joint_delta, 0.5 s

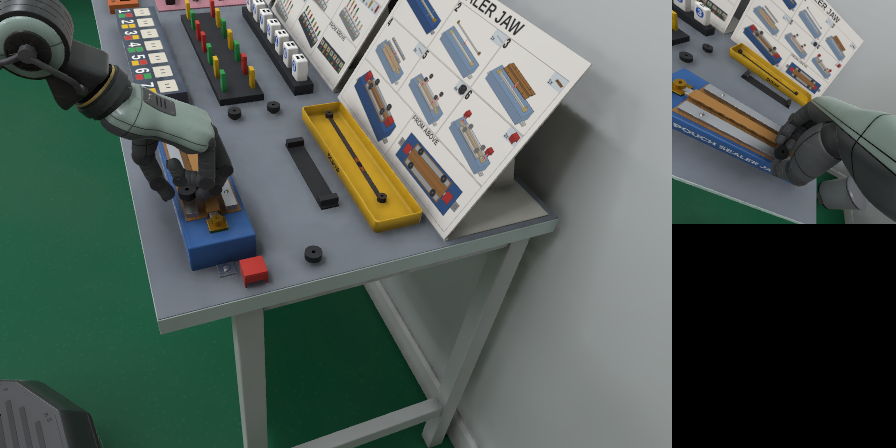R joints 15 -6 105 0 -61 -1, 526 -102 877, 0 0 -100, 97 -25 0, 26, tips 19 34 148, 31 79 150, 8 78 149, -13 48 79. Torso joints 789. Base. Camera 375 -690 1361, 42 60 -68, 86 -51 7

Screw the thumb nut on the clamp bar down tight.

R599551448751405062501t500500500i500500500m500500500r500500500 B500500500
